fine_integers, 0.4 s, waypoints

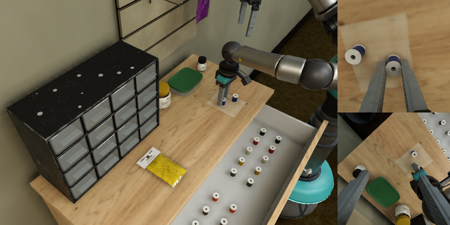R 418 -131 445, 0 0 -100, 0 100 0, 80. L 487 -31 184, 0 -1 -100, 77 64 -1, 22. Camera 816 771 972, -10 -69 -72, -99 13 2
41785,-13141,44490,3,31413,14,8000,48710,-3107,18438,-13274,-28458,138,2163

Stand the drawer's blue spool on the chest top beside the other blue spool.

41777,-13135,44524,3,31412,14,8000,48705,-3128,17708,-13282,-28463,116,3963
